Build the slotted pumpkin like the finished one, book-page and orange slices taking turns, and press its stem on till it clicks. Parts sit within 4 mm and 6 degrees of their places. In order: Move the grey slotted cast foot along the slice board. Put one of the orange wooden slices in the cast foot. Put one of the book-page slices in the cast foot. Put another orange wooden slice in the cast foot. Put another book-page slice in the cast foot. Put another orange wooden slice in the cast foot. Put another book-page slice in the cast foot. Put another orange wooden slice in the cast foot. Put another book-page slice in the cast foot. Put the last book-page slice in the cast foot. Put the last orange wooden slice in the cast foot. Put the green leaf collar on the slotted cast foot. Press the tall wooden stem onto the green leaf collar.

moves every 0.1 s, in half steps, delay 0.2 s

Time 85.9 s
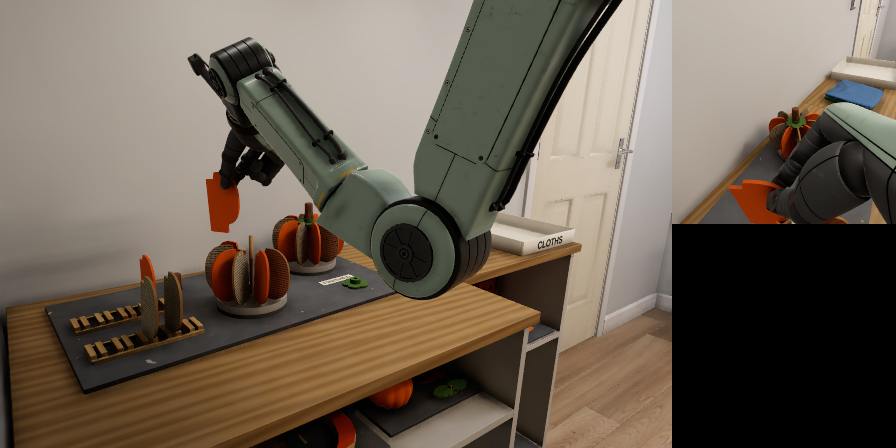C514 R459532458447578533558505582000t520543649i522561650m508552581r487550571e527534363

R574508530504466501500
R563522524503470503500
R556538517503472503500
R547554512503472503500
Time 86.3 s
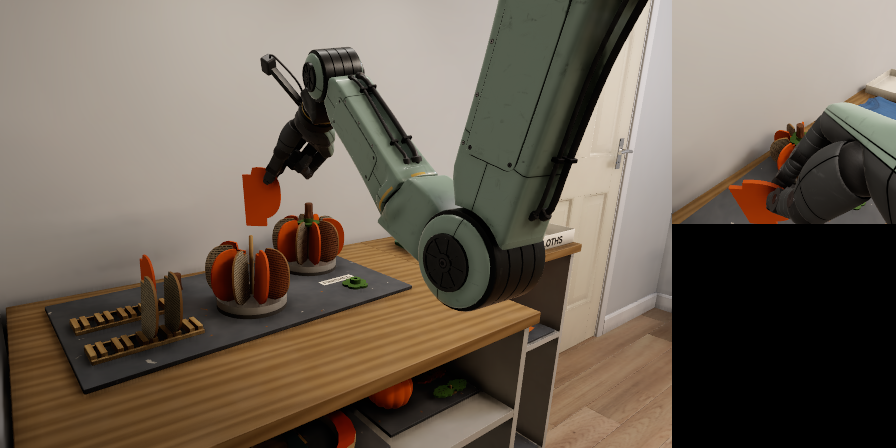C514 R477533465439577518531502595000t520543649i522561650m508552581r487550571e541537361

R538568508500472503500
R529580503497474503500
R518582500497480503500
R503574497499486502500
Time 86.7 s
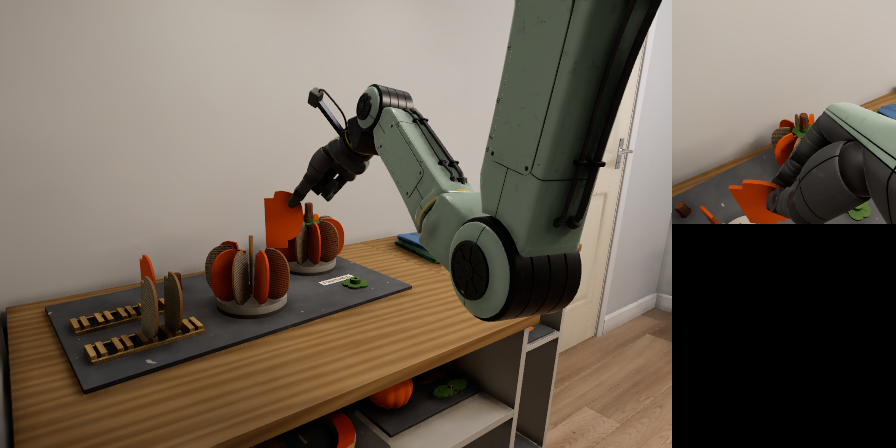C514 R485545466435576506512502599000t520543649i522561650m508552581r487550571e546538357

R491562495499492502500
R485542496
R487524497500500500500
R491510498
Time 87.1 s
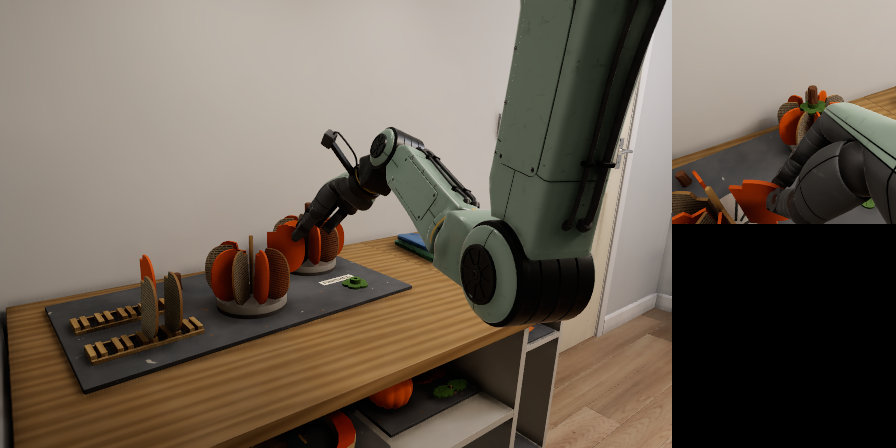C514 R485560465434575499502504600000t520543649i522561650m508552581r487550571e548538355

hold
hold
R496502502498498499500
R492504501494498498500
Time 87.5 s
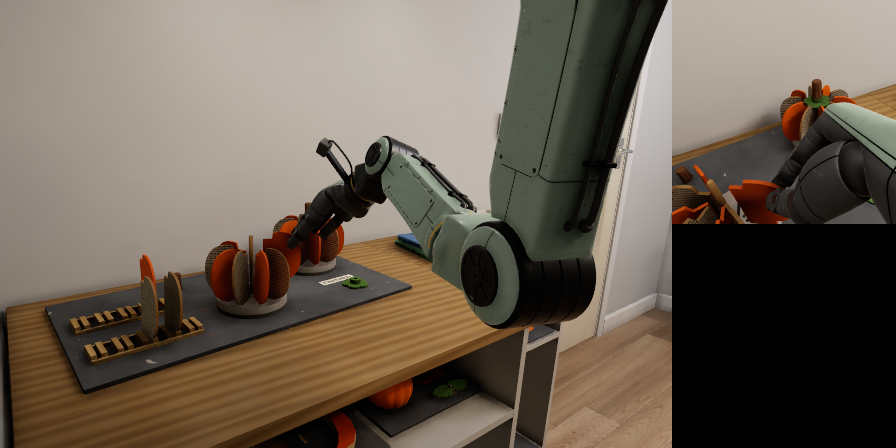C514 R484562465434575499502503600000t520543649i522561650m508552581r487550571e548538354

R490506502493498499500
R493508502496498499500
R496508502
R497508500
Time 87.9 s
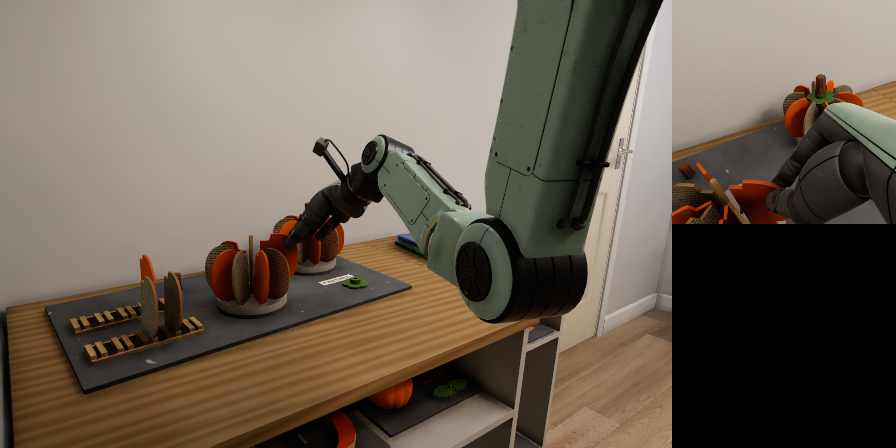C514 R482563465434575495501507600000t520543649i522561650m508552581r487550571e547538356

R498512499
R500516500
R500516500
R500516500
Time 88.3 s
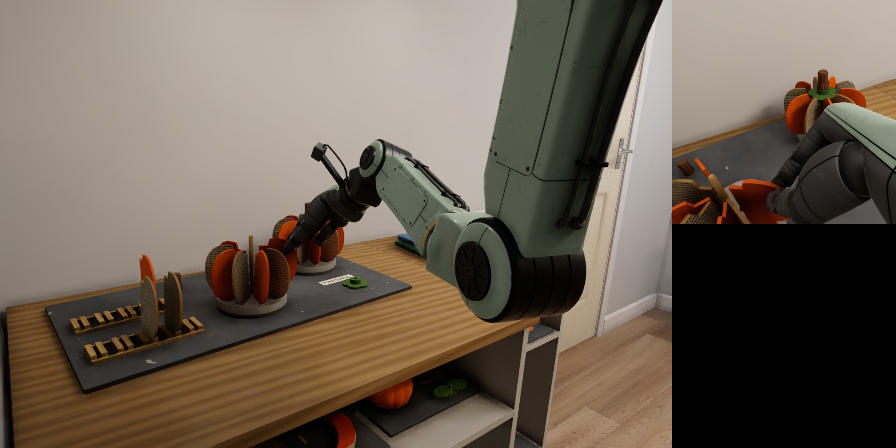C514 R482566465435576495501507600000t520543649i522561650m508552581r487550571e547538357

R501510498
hold
R500500500
hold
